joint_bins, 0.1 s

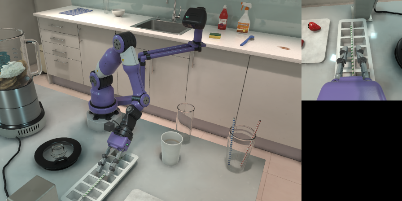R joints -29 33 130 52 -3 -112, 345 -41 54, 58 -58 -57, -71 -71 0, 22. Camera 964 -86 649, -83 25 -49, 28 96 2

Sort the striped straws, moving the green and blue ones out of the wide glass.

128 130 128 128 127 129 68
